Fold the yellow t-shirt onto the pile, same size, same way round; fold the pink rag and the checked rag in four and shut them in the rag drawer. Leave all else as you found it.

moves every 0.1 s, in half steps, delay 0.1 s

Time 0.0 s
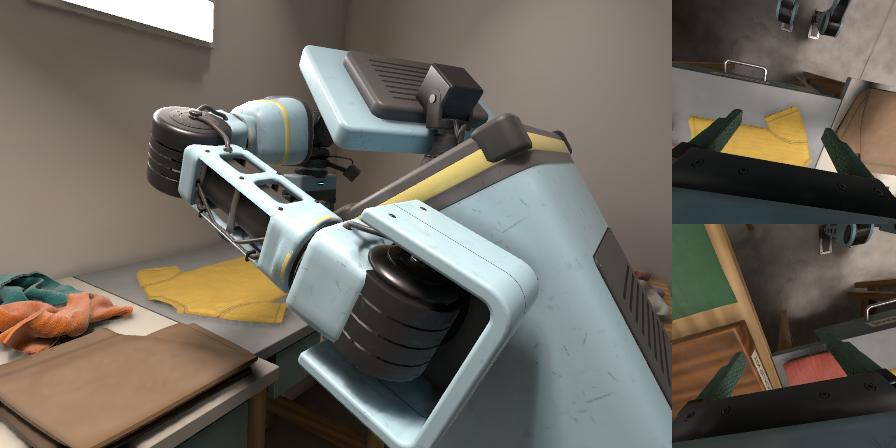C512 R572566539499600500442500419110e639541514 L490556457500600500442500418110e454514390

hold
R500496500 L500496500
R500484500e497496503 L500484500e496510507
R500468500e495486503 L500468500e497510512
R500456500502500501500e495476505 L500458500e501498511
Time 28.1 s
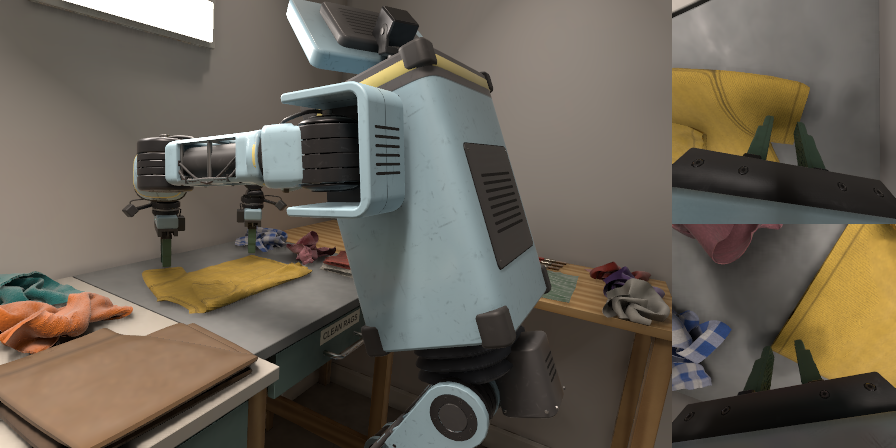C512 R442591562500600500522500403030e517522575 L397591517500600499456500590030e424523446

R498510499 L498508499502498501500
R494518498 L496518501
R492522498 L494522500
R492520500 L495520503
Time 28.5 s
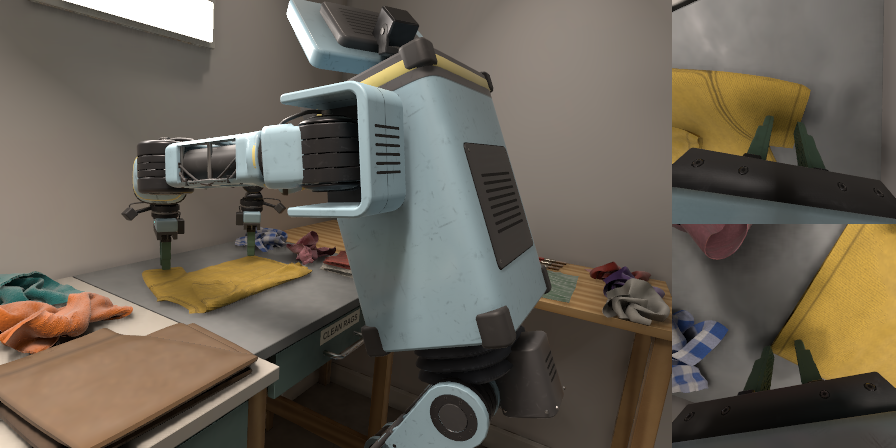C512 R441594562500600500522500403030e517523574 L396594517500600500455500589030e425524446

R494514500 L498514501
hold
hold
hold
R500502500
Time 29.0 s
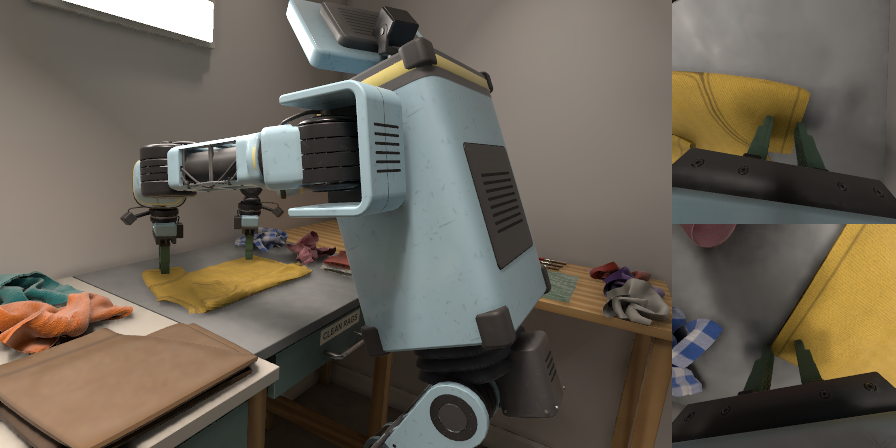C512 R440596562500600500522500403030e515525573 L396596517500600500455500589030e425526447

R500504500 L500504500
R500506500 L500506500
R500506500 L500508500
R500506500 L500506500
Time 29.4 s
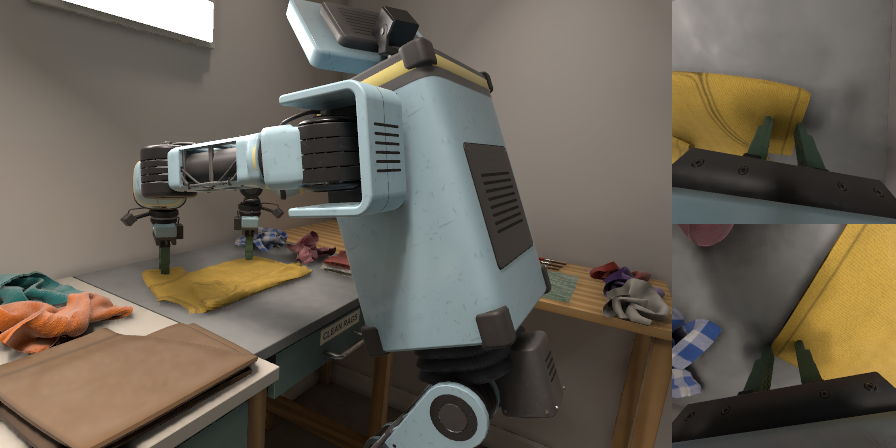C512 R440597562500600500522500403030e515525573 L396597517500600500455500589030e426526447

R500508500 L500508500
L500508500
L500508500
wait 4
R500506500498500499494 L500508500500500500494
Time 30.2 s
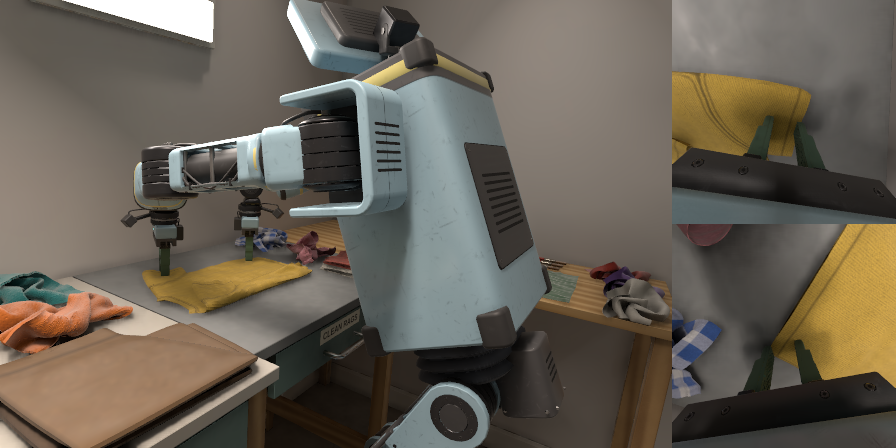C512 R440597562500600500522500403030e515525572 L396598517499600501455499589030e426527447

hold
R502508501500500500494
L501506498498500499494
R502506501500500500494
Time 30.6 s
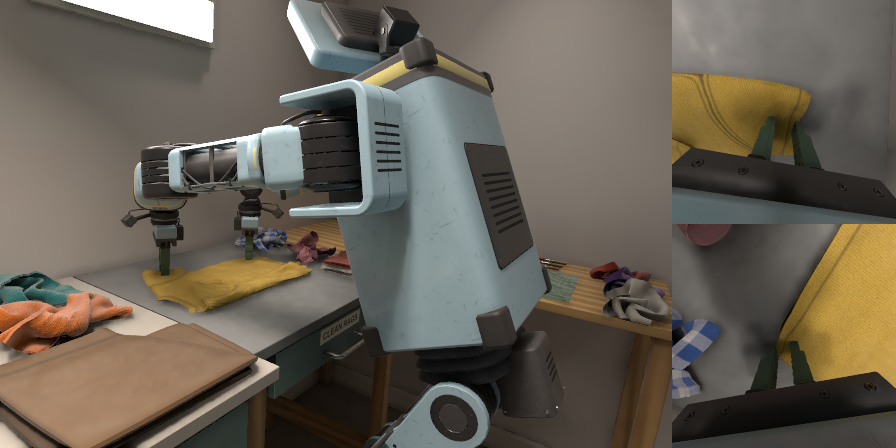C512 R440597562500600500522500403018e515525573 L396598517499600501455499589024e426527447

L500508500501500498494
R500506500500500500496
R500508500 L501506498500500500496
R500508500500500500497
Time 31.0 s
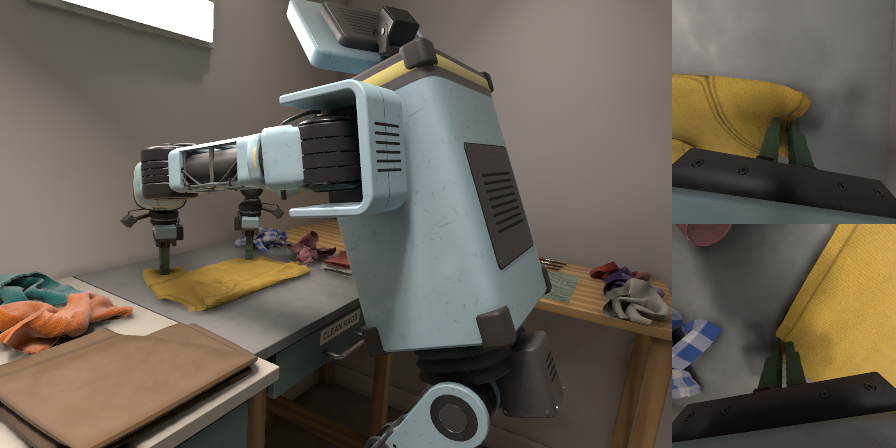C512 R440597562499600500522500403007e515525573 L396598517500600501455499589012e426527447

L500508500498500499497
hold
hold
hold
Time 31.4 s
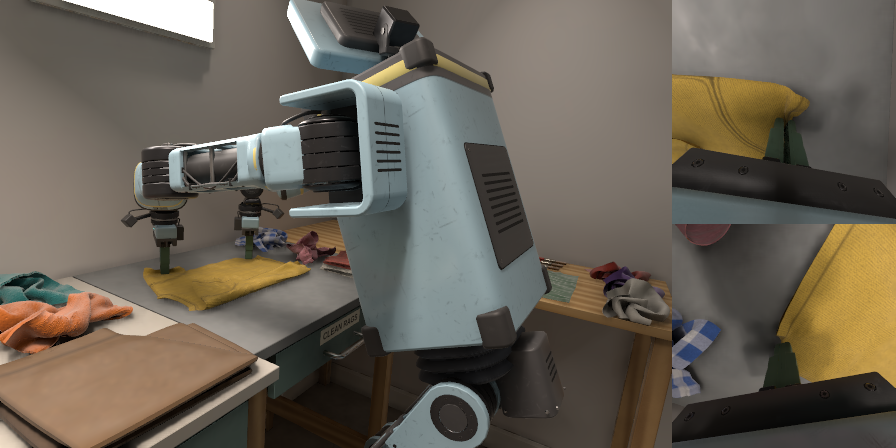C512 R440597562499600500522501403000e515525573 L396598517499600500455499589004e426527448

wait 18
L500510500
hold
L500508500
hold
hold
hold
hold
hold
hold
hold
hold
hold
hold
hold
hold
hold
R502510501
hold
R502508501
R502508501499500498500
hold
hold
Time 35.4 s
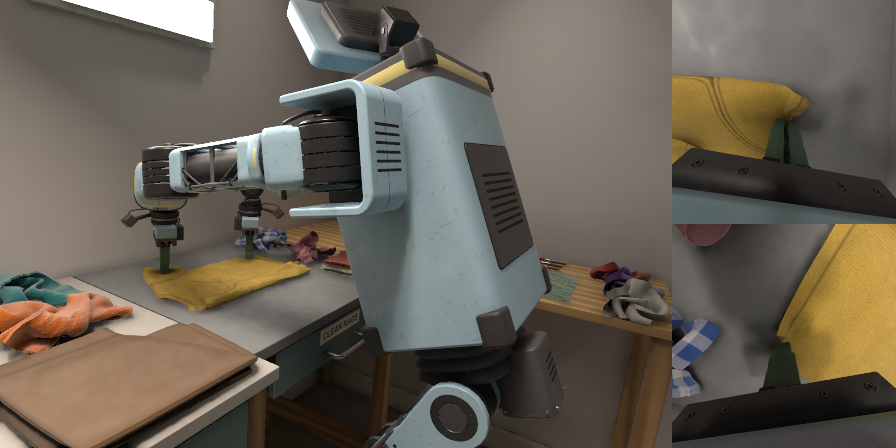C512 R440597562499600500523500403000e515526573 L396598517499600500455500589004e426527448

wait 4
R502510501
hold
hold
R502506501500498500500
R502500501500496500500
R502494499501494498500
R502488499501494498500
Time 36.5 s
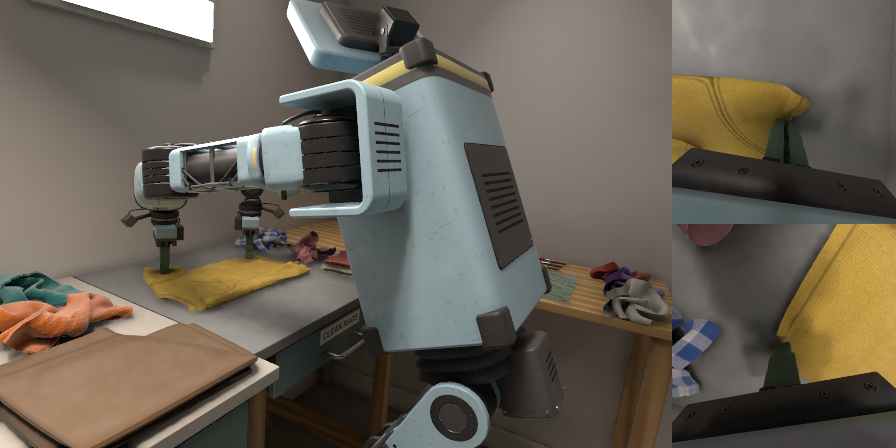C512 R440597562499600500524500403000e516525573 L396598517500600500455500589004e426527448

R501488498500494500500
R500490500500494500500
R500494500
hold
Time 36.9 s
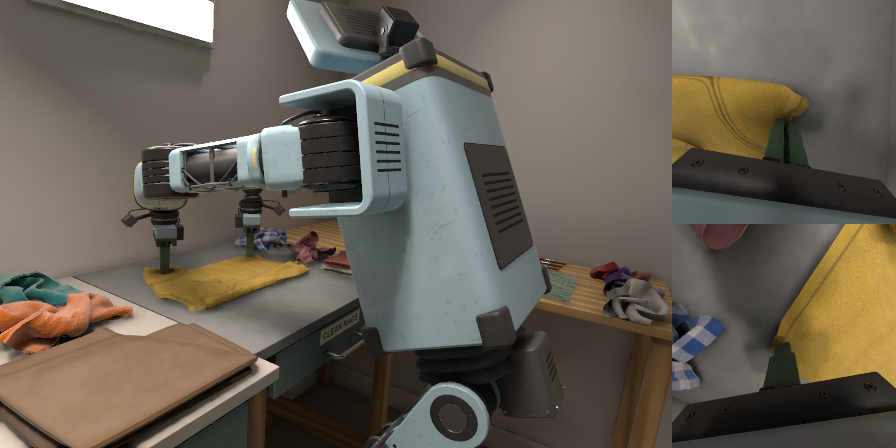C512 R441595561500600500528500404000e516524574 L396598517500600500455500589004e426527448

hold
R499500496500502500540
R500500492498504499500
R499500489498506499500
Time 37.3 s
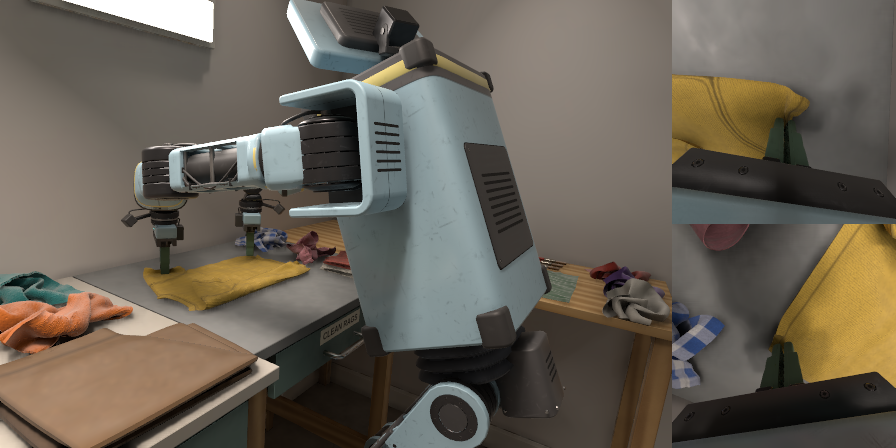C512 R441594561500600500528500404011e516524574 L396598517500600500455500589004e426527448

R498500491500508500500
R500502494500508500500
R501504498
R500508500
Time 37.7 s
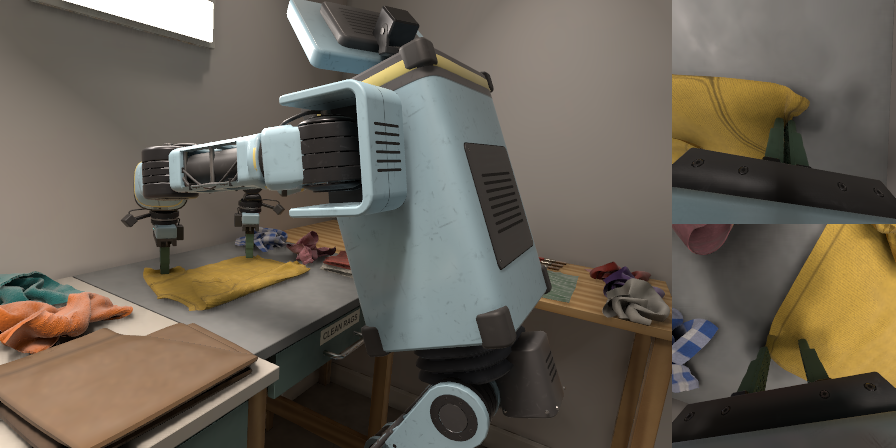C512 R441594559500600500523500403040e516524573 L396598517500600500455500589004e426527448

R498510501
R498508499
hold
hold
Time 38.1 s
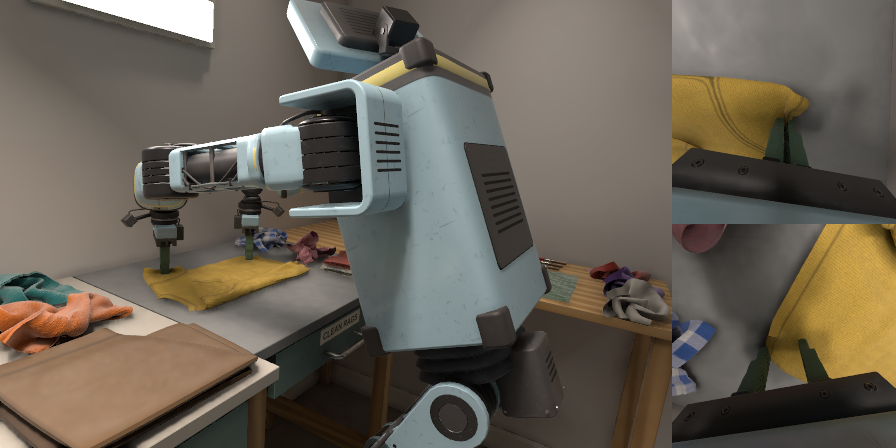C512 R441595559500600500523500403040e516525573 L396598517500600500455500589004e426527448

hold
R499502502
R499506502
R500508500
R500508500
R500508500
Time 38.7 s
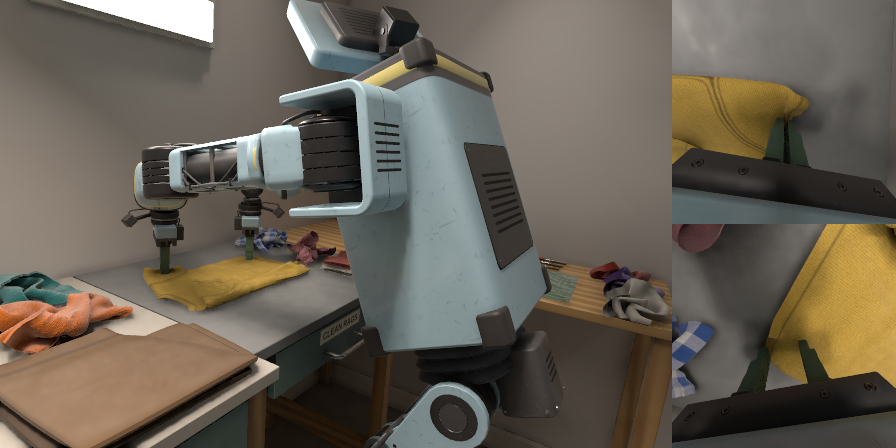C512 R441596559500600500523500403040e516525573 L396598517500600500455500589004e426527448

R500508500
R498508499
R500508500
R500508500
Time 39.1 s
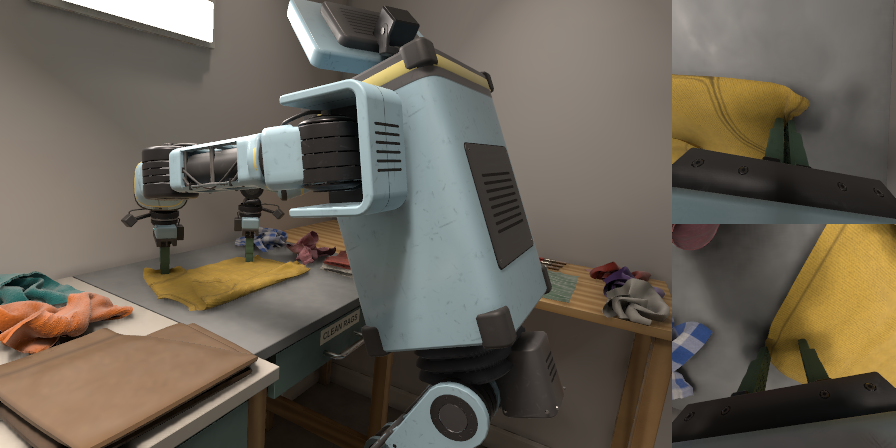C512 R441597559500600500523500403040e516526573 L396598517499600500455499589004e426527448

hold
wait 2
R500508500500500500494
hold
R500506500
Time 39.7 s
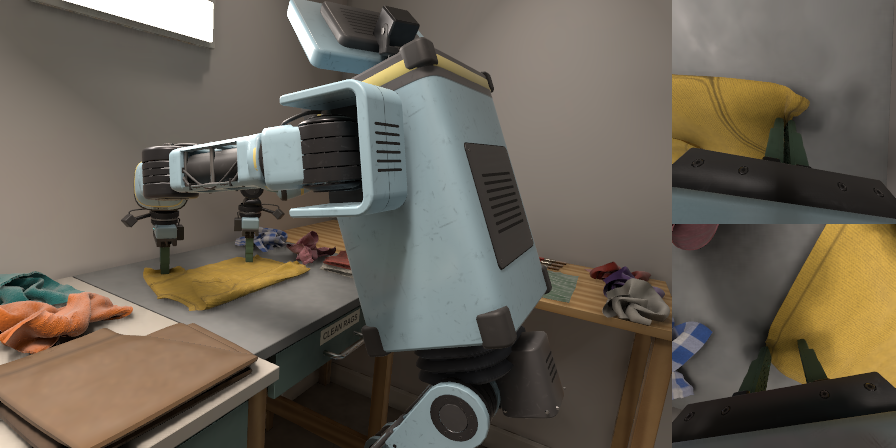C512 R441597559500600500523500403034e516526573 L396598517499600500455499589004e426527448

R500506500498500499494
hold
R499508502501500498494
hold
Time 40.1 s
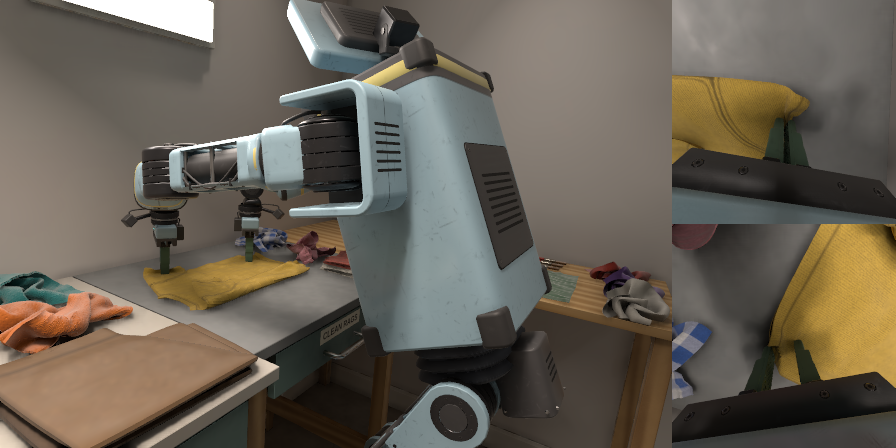C512 R441597559500600500523500403023e516526573 L396598517499600500455499589004e426527448

R502506501498500499494
hold
R501508502500500500494
hold
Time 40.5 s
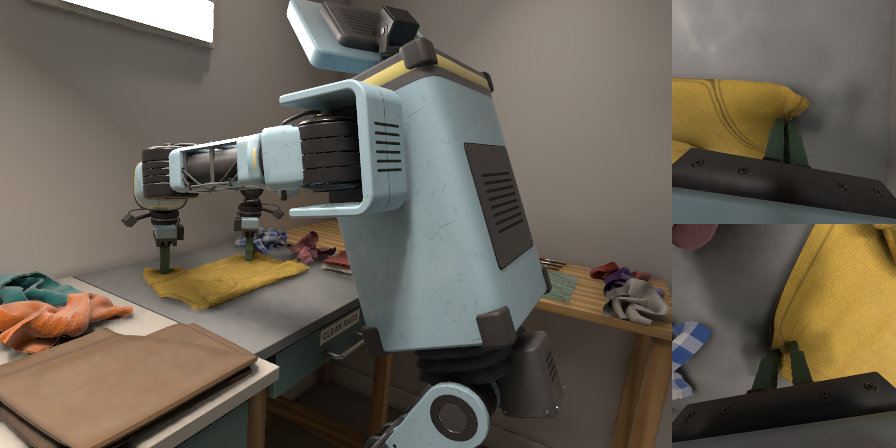C512 R441597559500600500523500403011e516526573 L396598517499600500455499589004e426527448

R500508500500500500497
hold
R499506502501500498497
hold
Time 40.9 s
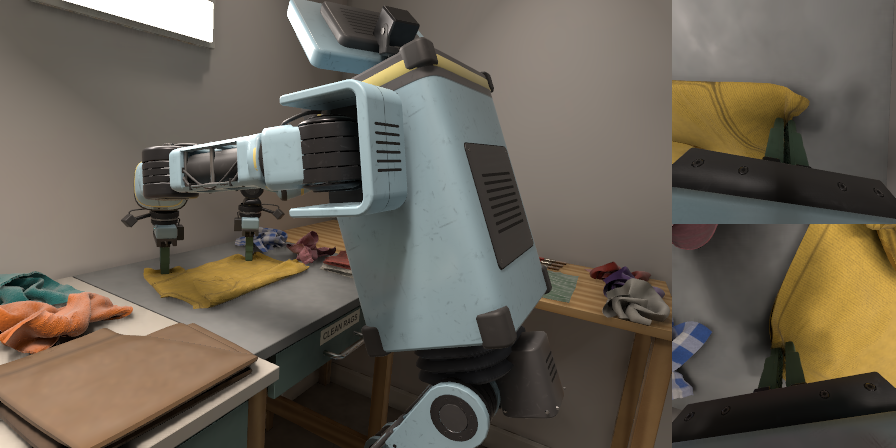C512 R441597559500600500523500403004e516526573 L396598517499600500455499589004e426527448

R502508501
hold
hold
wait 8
R499504502498494499500 L501498498501496498500
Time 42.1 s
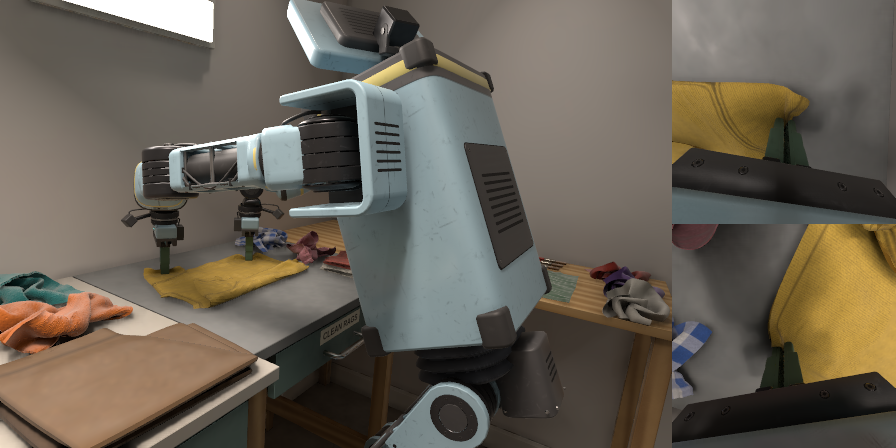C512 R441597559500600500523500403004e515526573 L396598517499600500455499589004e426527448

R501500502498488499500 L501490498501490498500
R502496501500484500500 L501482498500488500500
R502492501500482500500 L502476499498486499500
R502490501500480500500 L505474497500486500500
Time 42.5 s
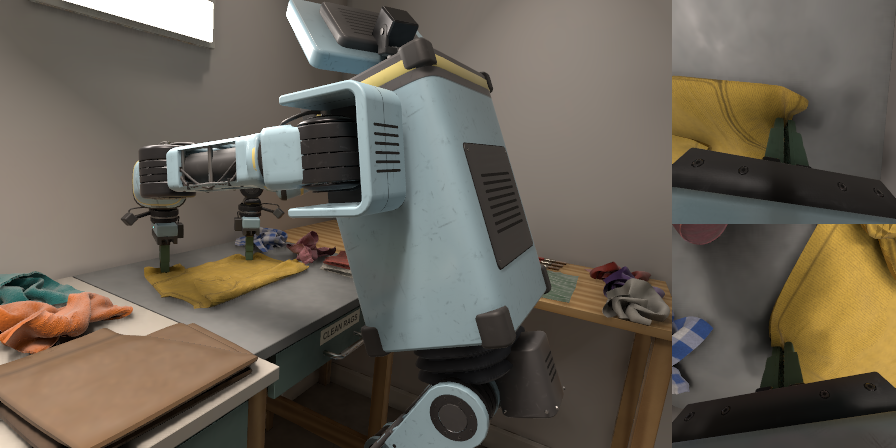C512 R441597559500600500530499405004e516526573 L396596517500600501450500587004e425526446

R502490501500480500500 L507474496500486500500
R501490498500480500500 L508476492500486500500
R501490496500478500500 L510476492501484498500
R503490497500478500500 L512476493500484500500
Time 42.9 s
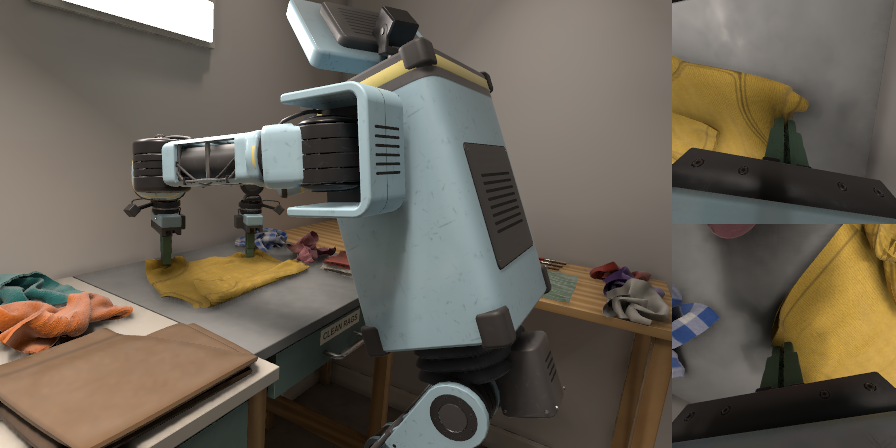C512 R441595559500600500543500410004e516525573 L398590516500600500442500581004e423523444

R504490499500478500500 L514476493498484499500
R504490499500478500500 L519478491498484499500
R504490499500476500500 L520478489500484500500
R505490497500476500500 L520478489500482500500
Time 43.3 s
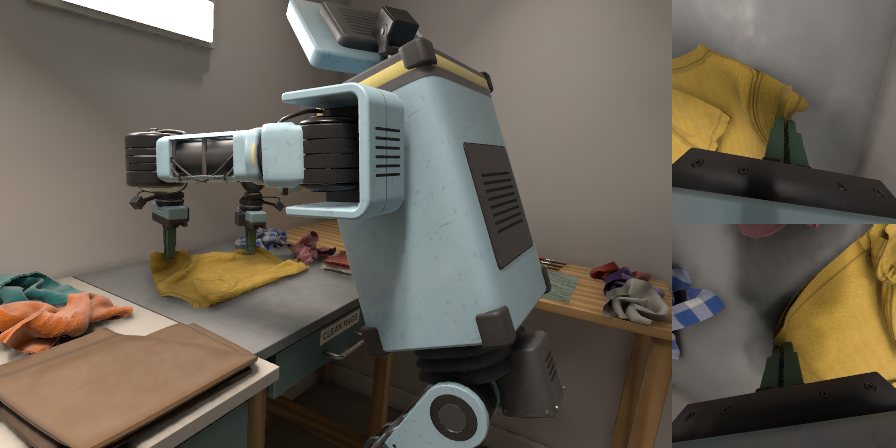C512 R442592558500600500558500418004e517524574 L401585514500600500432500574004e421521440

R505492497500476500500 L522480487501482498500
R507494498500476500500e505490505 L524484486501482498500e491484479
R507494496499476502500 L527486484500482500500
R507494496499474504500 L527486484499482504500
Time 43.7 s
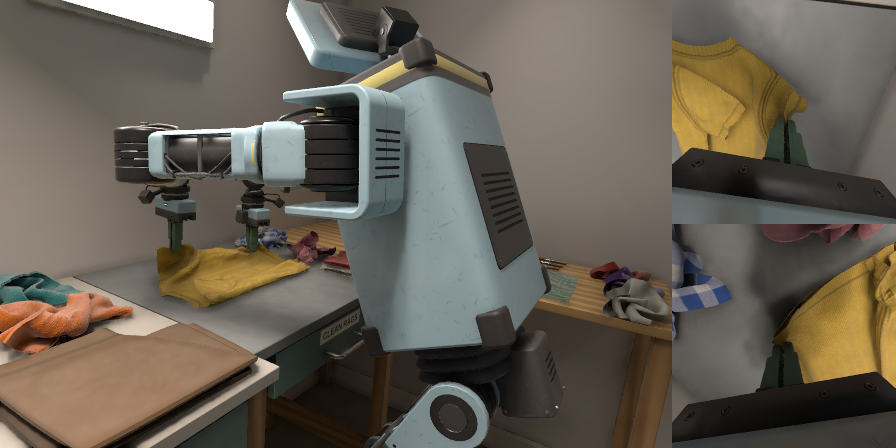C512 R443590558500600500571500430004e518522575 L405580511500600500423500564004e419518436

R505496495498474506500 L529490483498482506500
R505496495498476508500 L529492483499482510500
R507496496498476508500 L529494483501482513500
R509498498497474510500 L529496483500482515500
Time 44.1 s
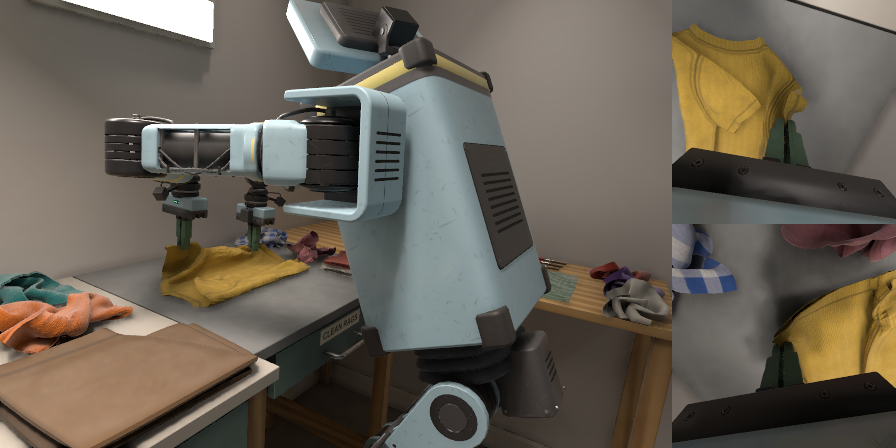C512 R444589557496600499583502445004e520522578 L412578508495600500415496553004e418516431

R507500496497474512500 L531498484500482515500
R507502496498474514500 L531502484500482516500
R505500495498476514500 L529506483501482519500
R507502498498476514500e526498517 L527508484503482521500
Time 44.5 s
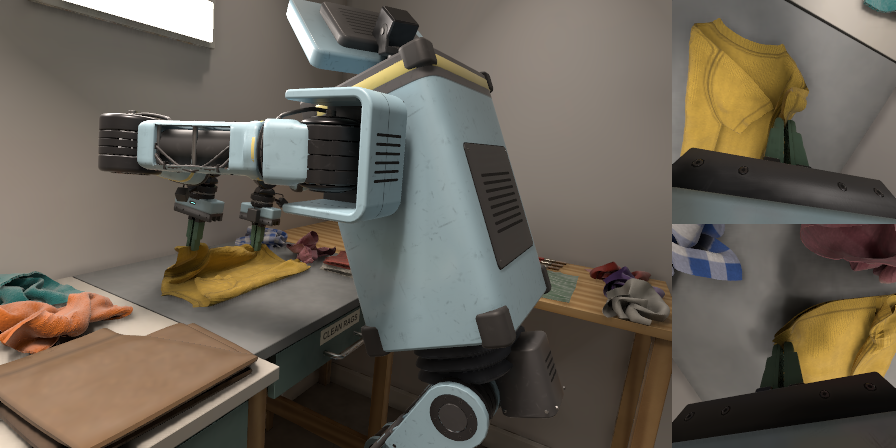C512 R446589556488599496592509462004e526523581 L418577504484599499410486541004e417514429

R507502498500476515500 L527510484503482521500e502494509
R507504496502476517500 L526512486503482519500
R505504497502476517500 L524512488503484519500
R505506497500478515500 L522518487503484519500
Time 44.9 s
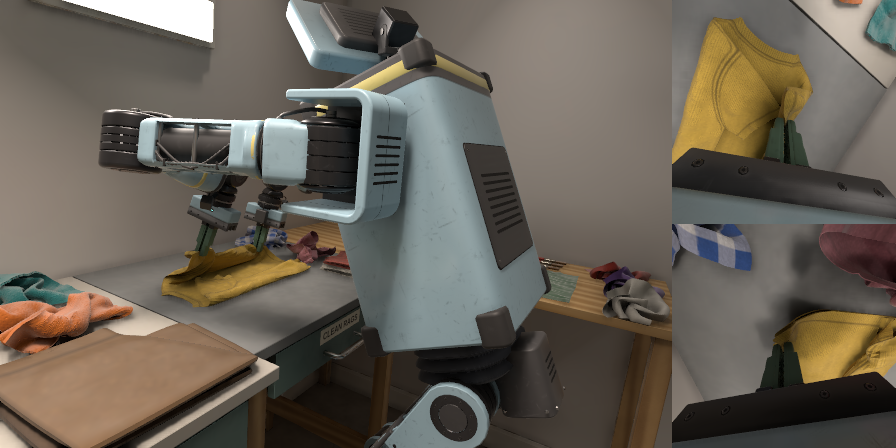C512 R447589555478597493596520479003e532523585 L424579501468595498409470528004e417513430

R505506497500478515500 L520516489505484520500
R505508497503478513500 L517518490506484518500
R503508497505478514500 L517520490506486516500
R502506499505480514500 L515522492507486514500
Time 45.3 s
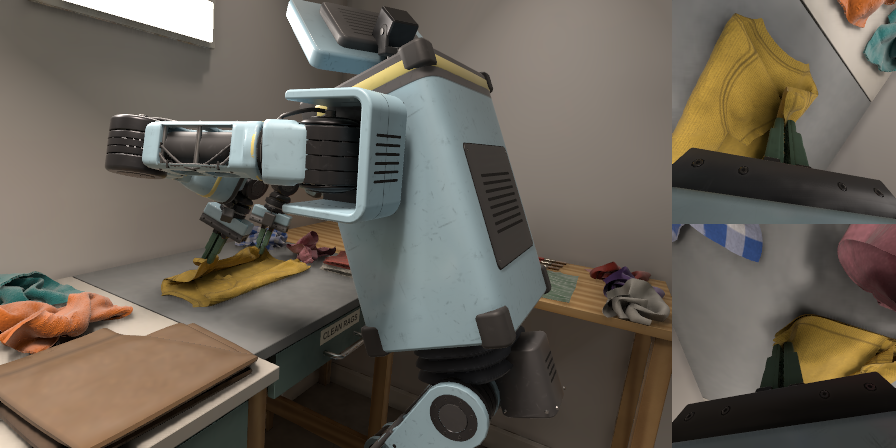C512 R449591555469595489595530495003e537525587 L428583498456590496411457517004e419516434

R502508499505480512500 L512520493507486514500
R502508499506482510500 L510520494505488512500
R502508499504482507500 L507520496506488510500
R502506499504482507500 L507520498508488508500
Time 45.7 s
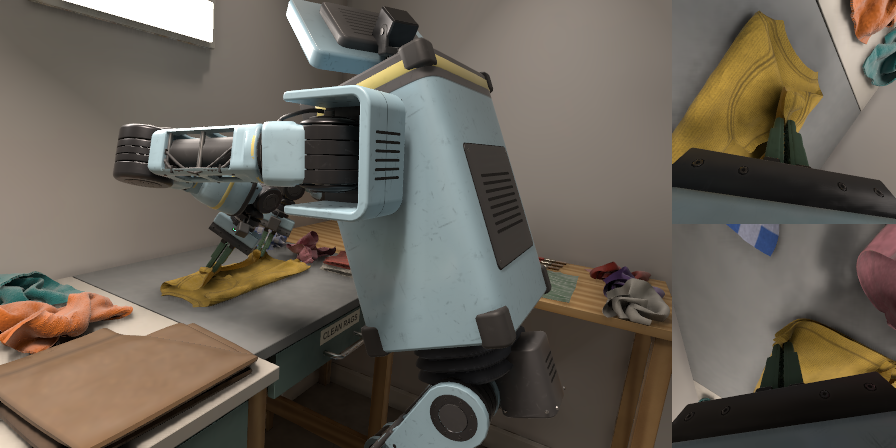C512 R449592554463592488592539510003e541526588 L431587497447585496415447506004e420520437

R502506501507484506500 L505520497507488506500
R502508501507484506500 L503520497505490503500
R500508500505486503500 L501518498506492502500
R500504500504492501500 L500512500504494501500e501502502
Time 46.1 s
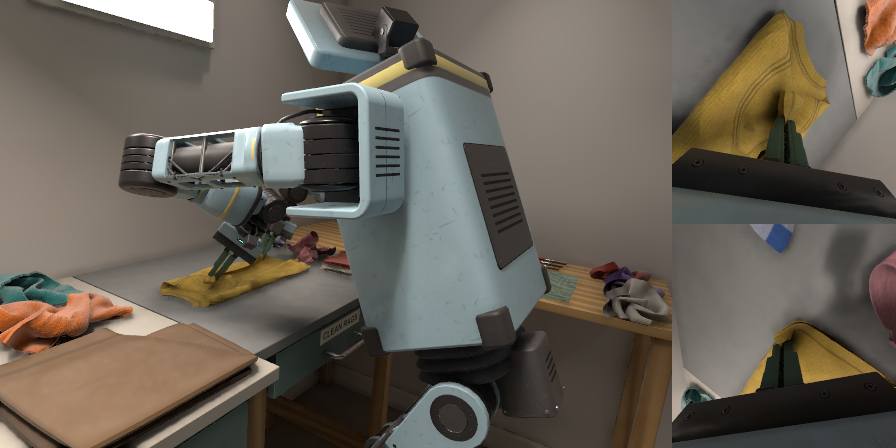C512 R449594554460591487588542524003e542527589 L432592496443582495418443496004e421524439

hold
hold
hold
hold
R502500499499500502500
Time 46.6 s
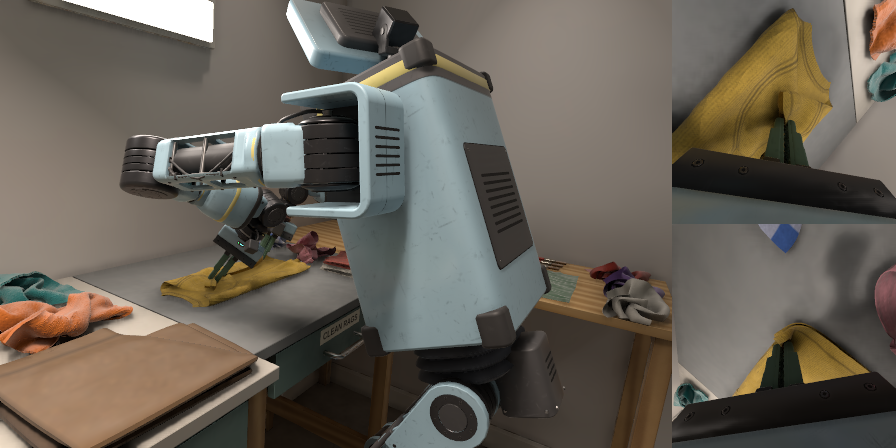C512 R449594554460591487587542527003e542527589 L432593496443582495418443493004e421524439

R504500499501500504500
R506500500502500507500
R507500498504500509500
R509500498504500509500
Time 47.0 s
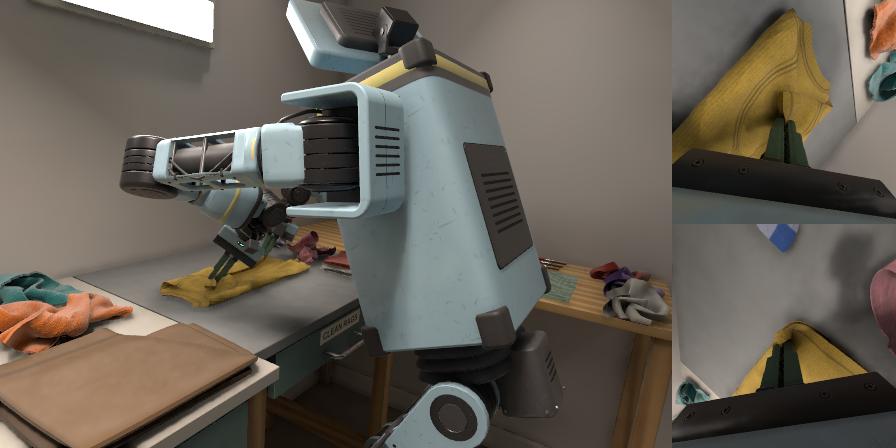C512 R450594554457590488585544527003e544528589 L432593496443582495418443493004e421524439

R509500498504502507500
R507498498502500507500
R504498499503500505500
hold
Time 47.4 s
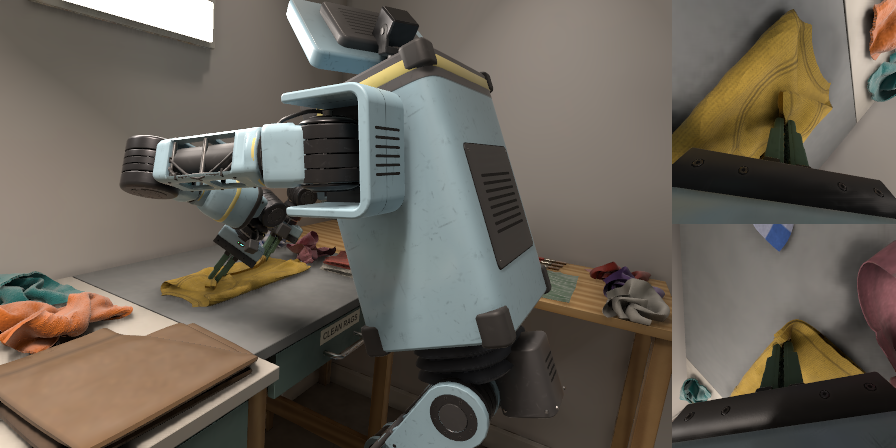C512 R452594554452587490583549528003e547528590 L432593496443582495418443493004e421524439

R502500501
hold
hold
R502500499501500498527 L502498501501500498526
R504498499501500496500 L504498499
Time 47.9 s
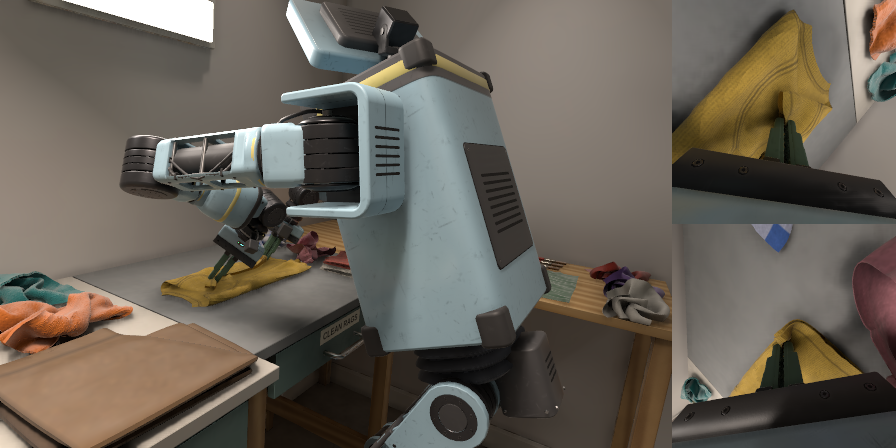C512 R452594554451587491582549528003e548529590 L432593496443582495418443493004e421524439

R509496498502500492500 L508496500501500496500
R511496499501502488500 L510496501502500492500
R513498499502504486500 L512496501501500490500
R515500500500506484500e486484498 L515496500501500488500
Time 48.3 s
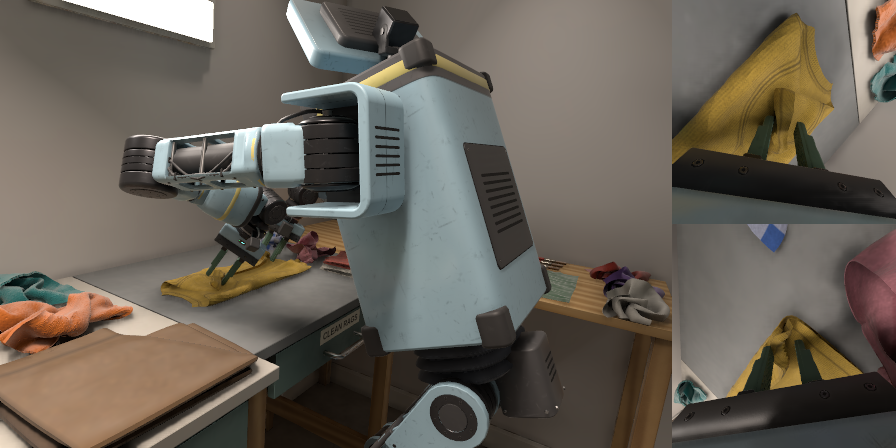C512 R454593554456589492585544528030e547527590 L434592496446584496416446492030e421524438

R519500499501508482500 L516496500502500484500
R519498499501508480500 L516498500503500482500
R519500497501508480500 L518498501501500482500
R517498498500508477500 L518498501501500482500
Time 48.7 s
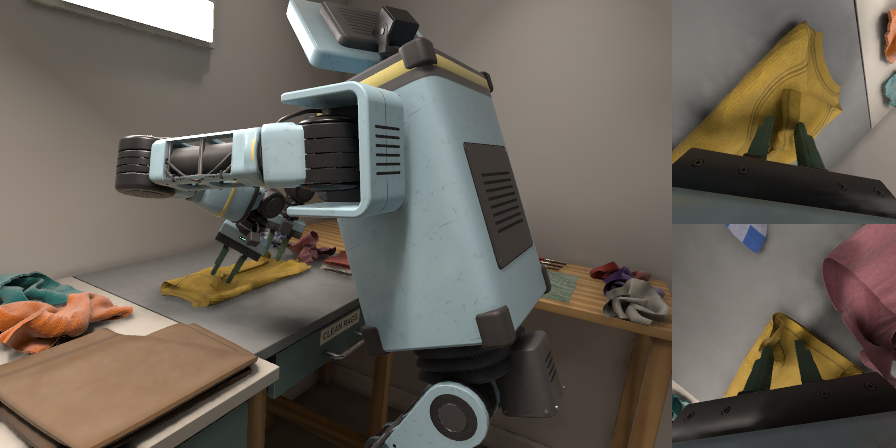C512 R458593553468595495592532524030e543524590 L437592496456590497411456492030e420524436

R518500496500508477500 L514496502501500482500
R516498494502510478500 L513496499501502482500
R515496492501512482500 L511492499500506485500
R512490493499512487500 L509488498499508489500
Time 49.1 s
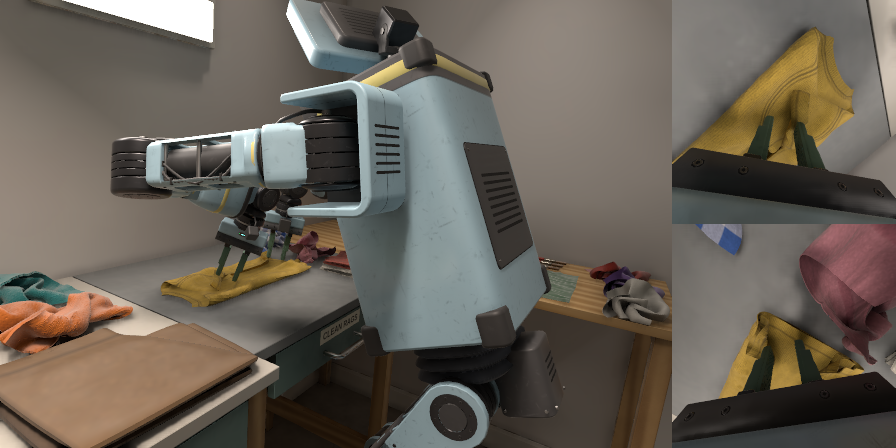C512 R462593553483599497597517518030e539523588 L441591497468595498406468492030e419524433

R510482492500512494500 L508482502499510489500
R511476490500512494500 L506478500499510489500
R509474490500512494500 L504478499498508491500
R506474491499510496500 L502478499498508491500
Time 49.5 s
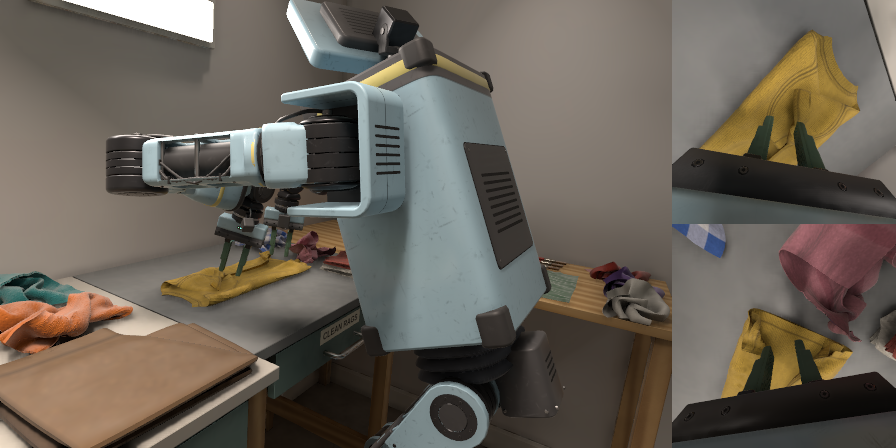C512 R464590551490600498599510509030e537521588 L443587496476597499403476499030e418523431

R505476495499508496500 L502482499500506494500
R505480495501508496500 L502484501499506496500
R503484495501506496500 L500486500499504496500
R501488496 L500490500
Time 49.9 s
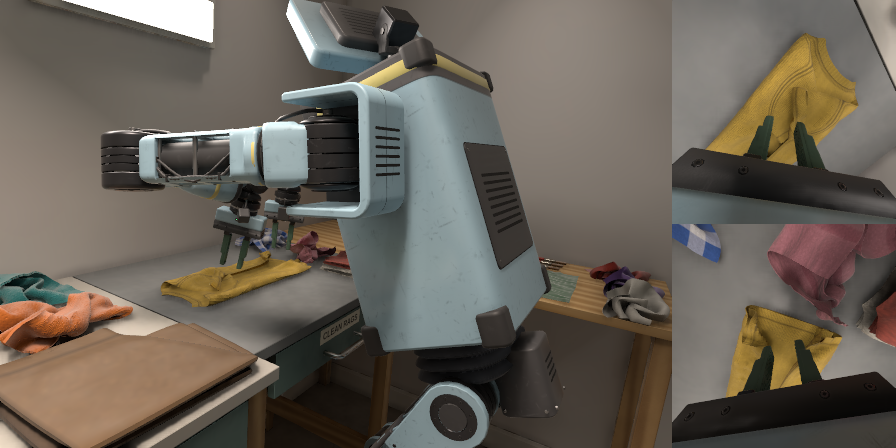C512 R465584549493600499600507501030e536518588 L443583496481598499402481504030e418521429

hold
R500498500500502500500
R500500500
hold
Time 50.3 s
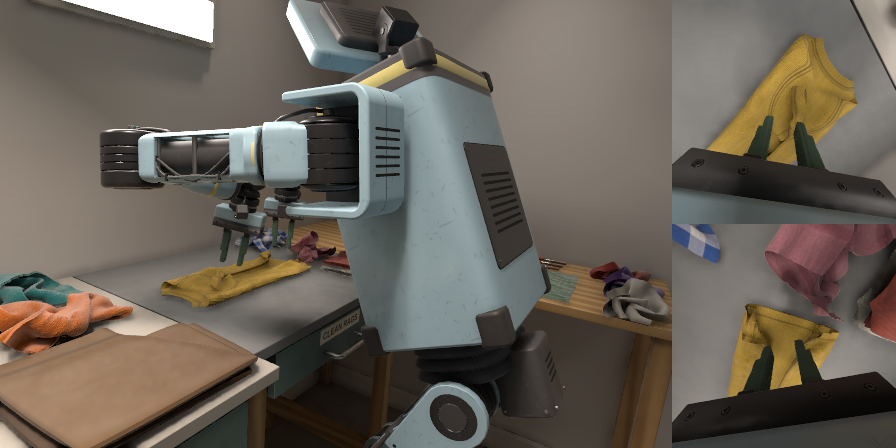C512 R466583549494600499600506500030e536518587 L443582496482598499402482505030e418520429

R498500499500500500494 L498500499498502499510
R488498497 L494498498499510498500
R476496496501500498494 L491496495499518496500
R470496496501502496494e469492485 L489494495499522496500
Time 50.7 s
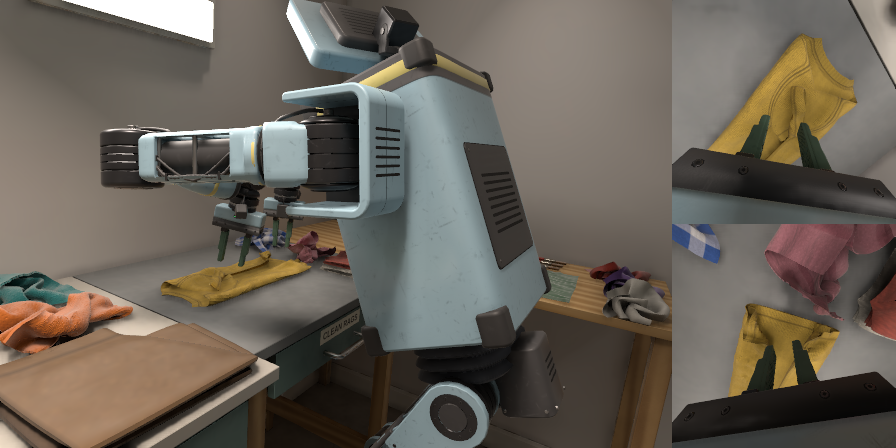C512 R465583549494600499600506499024e535518587 L443582496483599499402483508040e418520428

R470496496e469492485 L488494497497522497500
R470498496499504498494e471496484 L488494497497524497500e497486489
R469498498499504496500 L486496496497524495500
R468498498501502496496 L485496496497526495500
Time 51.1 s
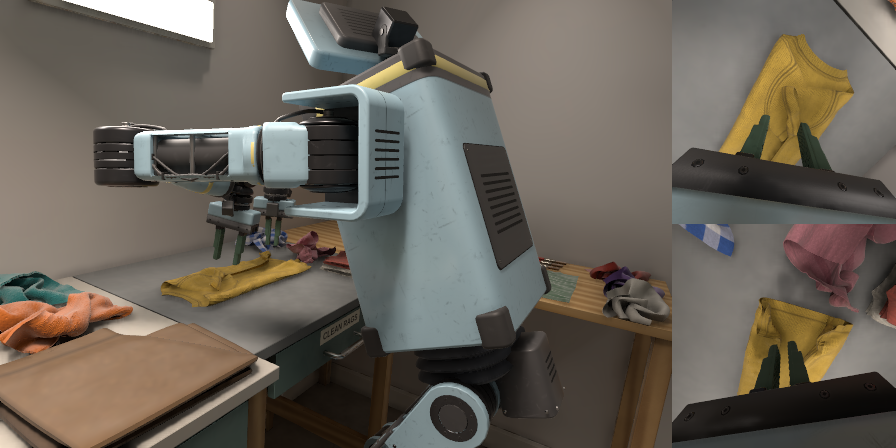C512 R458582548497600499600503498012e528517584 L440581495486599500404486525040e417519426

R468502498501502496500 L487498494497528495500
R467500499501504498500 L485494496497528495500
R467502501501504498500 L485496496497528495500
R464508505 L485498496497528495500
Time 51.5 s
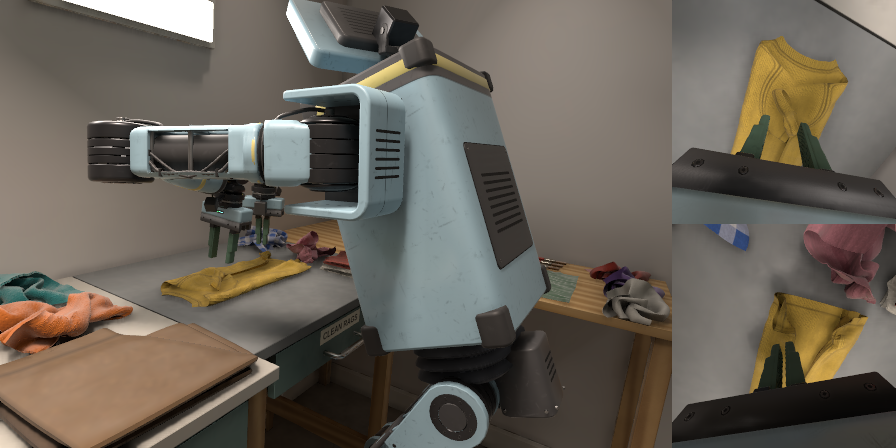C512 R451582547500600500600500495007e522517579 L437580494489599500411490544040e416517422

R461514506500502500500 L483498495497530495500
R463520507500504500500 L483498495497530495500
R467524506 L482498497497530495500
R478528504502504501500 L482498497497532495500
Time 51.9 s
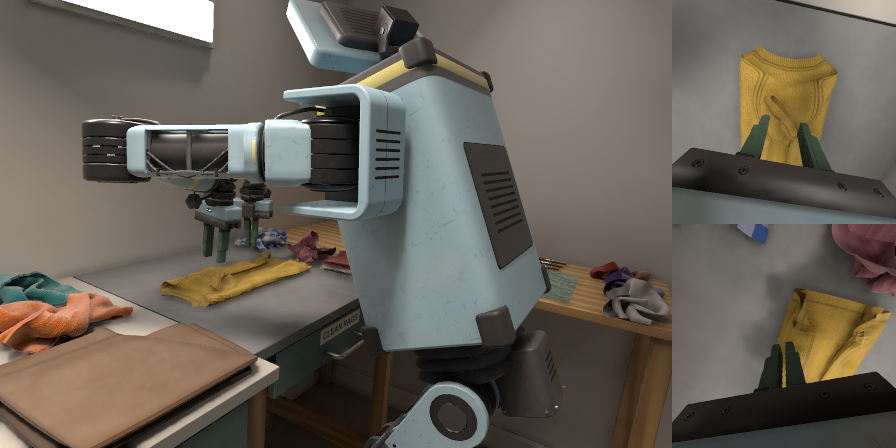C512 R443584548500600500600499493007e516519574 L433579493493600500423495563040e416517420

R489534503502506501500 L481500495499532498500
R497536503499506502500 L481502495499532498500
R505536505499506502500 L481502495499532498500e498492491
R514524508500506500500 L480502497499532498500
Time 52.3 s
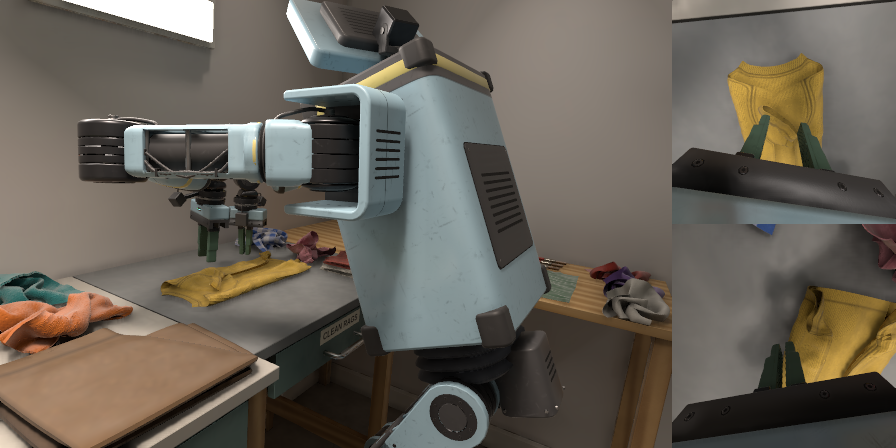C512 R440591549500600500599500489007e513523571 L429579492496600500440498580040e415517418

R520510510500508500500 L476502496501532498500
R533502509500510500500e524492525 L476502496501532498500
R543500509500510500500 L478502496501532498500
R547500509500510500500 L480504497498534499500
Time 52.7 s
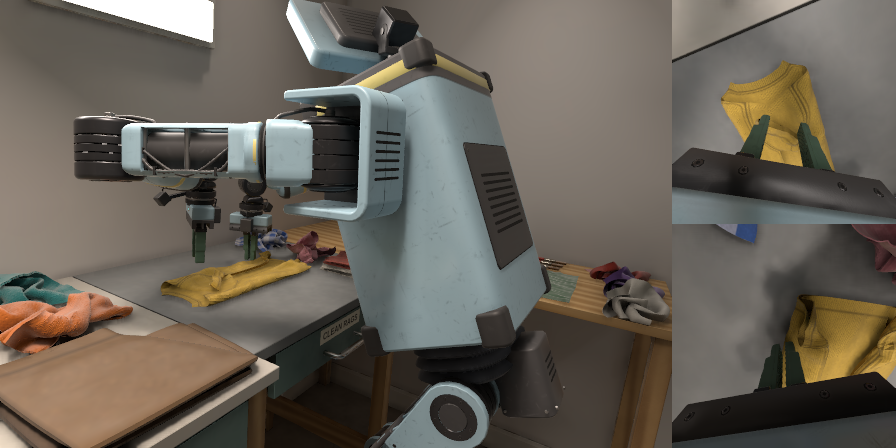C512 R445595551500600500599500483007e517524575 L425580491498600500461499592040e415516416

R545500508500510500500 L480504497498532499500
R545502510500510500500 L480506497499532498500
R543502509500510500500 L478504496501532498500
R543502509501510498500 L482504497501530498500
